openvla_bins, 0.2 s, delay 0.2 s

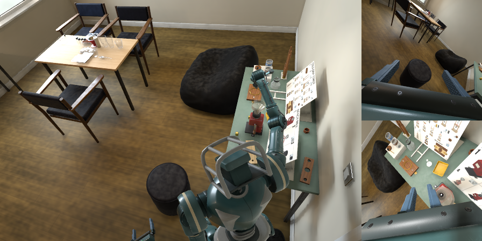R 535 -230 1527, 39 17 91, 64 66 -40, 28. L -220 611 1315, -22 -44 87, 81 -57 -8, 110. Base. Camera 2224, -13 -64 -76

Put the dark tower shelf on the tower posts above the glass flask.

137 125 120 130 130 135 65 128 128 128 128 128 128 255 128 128 128
